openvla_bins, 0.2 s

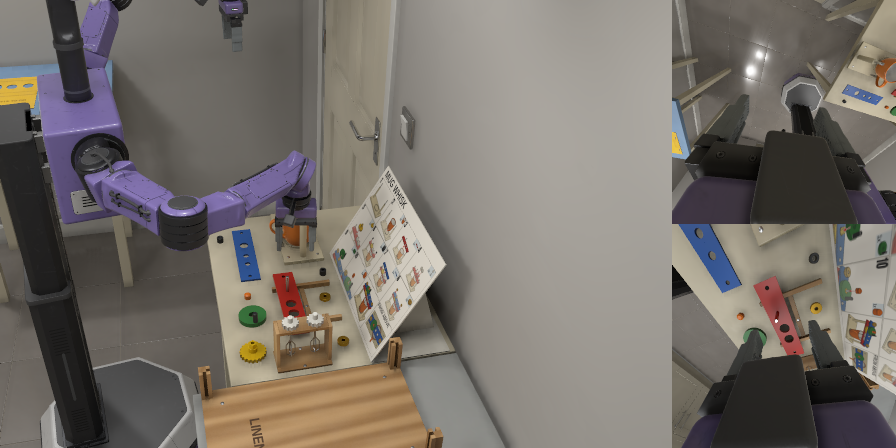R -98 49 1788, -5 81 59, 100 0 7, 67. L -299 -530 2125, -3 82 57, 35 54 -76, 94. Base. Camera 1227, 3 -82 -57

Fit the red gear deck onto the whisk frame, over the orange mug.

124 163 124 128 113 116 194 128 128 128 128 128 128 255 128 128 128
